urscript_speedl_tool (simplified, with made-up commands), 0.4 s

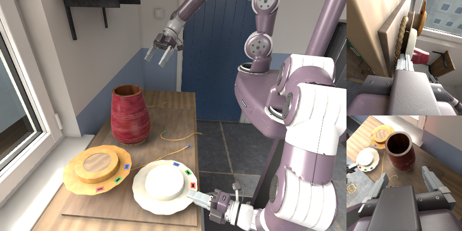R -81 258 882, -48 74 -47, -69 0 72, 94. L 73 575 408, -89 8 46, -8 -100 3, 3. Base. Camera 616, 1 53 85, 100 -2 0

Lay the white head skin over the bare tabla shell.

right: speedl(in_tool([0.000, 0.000, 0.000, 0.00, 0.00, 0.00]), a=5)
right: rq_move(0)
left: speedl(in_tool([-0.005, 0.068, -0.012, -0.17, -0.03, 0.00]), a=5)
left: rq_move(255)
set_base([0.000, 0.000, 0.000])
